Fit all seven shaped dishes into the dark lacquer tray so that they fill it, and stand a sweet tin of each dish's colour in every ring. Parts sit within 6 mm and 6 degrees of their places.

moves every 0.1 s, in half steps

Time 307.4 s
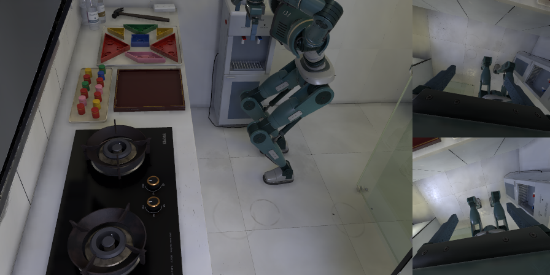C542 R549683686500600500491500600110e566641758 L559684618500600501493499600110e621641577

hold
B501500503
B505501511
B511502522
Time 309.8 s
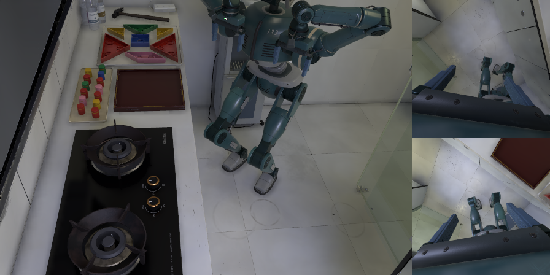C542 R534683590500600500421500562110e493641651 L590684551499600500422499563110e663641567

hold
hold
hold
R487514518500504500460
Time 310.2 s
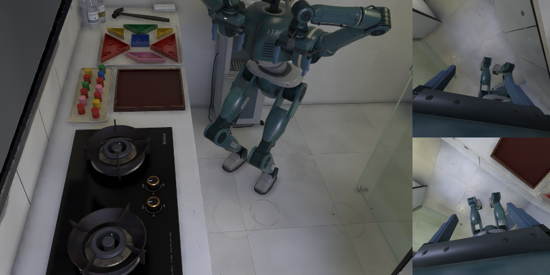C542 R534683590500600500421500562110e493641652 L590684551499600500422499563110e663641568

R472528538500508500460
R456542556500514500460
R447552567500518500460e449522571
R444556572500520500460e450526581
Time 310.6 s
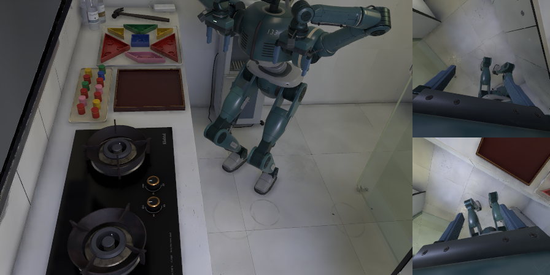C542 R524693602500600499429500570076e484644663 L590684551499600500422499563110e663641567

R443558576500522500460e453532584
R443558576501524499460e457538585
R444558575501524499460e463544585
R442556575500524500466e468550588
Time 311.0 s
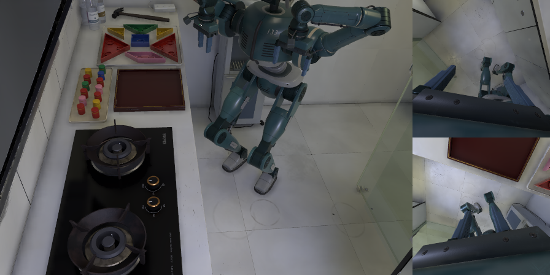C542 R512705619501600499442501582040e474652681 L590684551499600500422499563110e663641567

R440552576501526501500e472556593
R440548579501526501500e481564596
R440546579501526501500e489572599
R439542581500526500500e499580600
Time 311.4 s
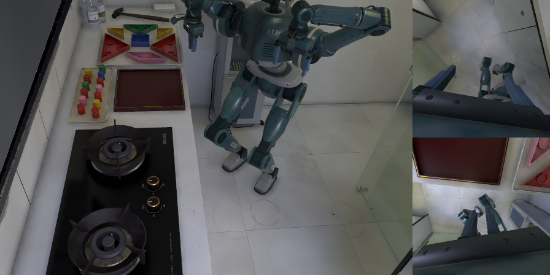C542 R498716635500600499460501591020e470666702 L590684551499600500422499563110e663641567

R437538582500528500500
R436532583501528501500
R434528585503528500500
R433524586503528500500
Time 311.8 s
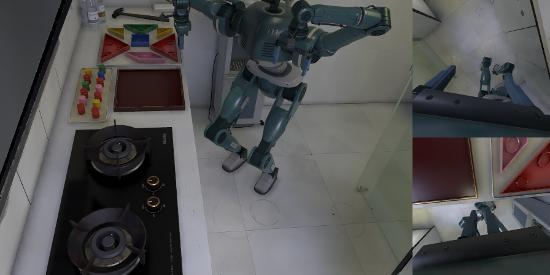C542 R485723653501600499480501598020e473687723 L590684551499600500422499563110e663641567

R434520582501528501500
R442514572501524501500
R450508561501520501500
R456506556501518501500e535528533
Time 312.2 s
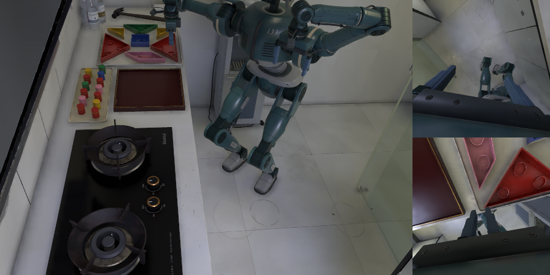C542 R473726668500600499496501600020e482703735 L590684551499600500422499563110e663641567

R449506562501520501500e543508542
R439506578503524500500e548502545
R431506587501528501500e549502539
R433508589501528501500e546494536
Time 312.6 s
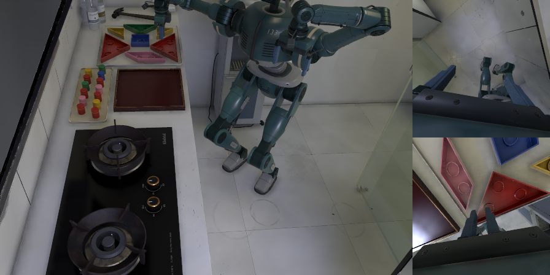C542 R460728685500600499515501599020e492705743 L590684551499600500422499563110e663641567

R433508586500526500500e540482531
R431508587500526500500e536472526
R430508589501526501500e528462520
R431508587501526501500e519456515
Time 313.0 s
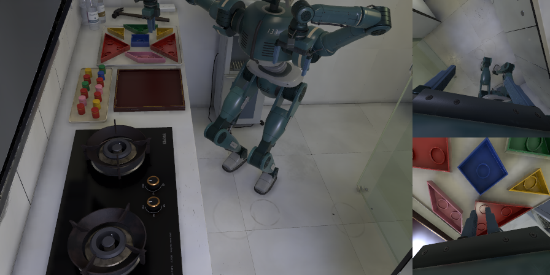C542 R446730704501600500534500594020e500699749 L590684551499600500422499563110e663640567

R431508585501526501500e510454507 Le500500500
R430508586501524501500e503452500
R431512585501522501500e490466493
R431514585500522503500e480486488
